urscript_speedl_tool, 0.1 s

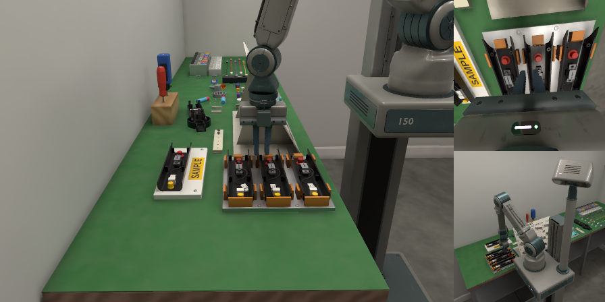R 82 377 860, 0 100 0, 100 0 -1, 15. Base. Camera 446, -1 40 91, 100 1 0

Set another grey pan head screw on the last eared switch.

speedl(in_tool([0.004, -0.206, -0.019, 0.00, 0.00, 0.00]), a=5)
rq_move(220)
set_base([0.000, 0.000, 0.00])
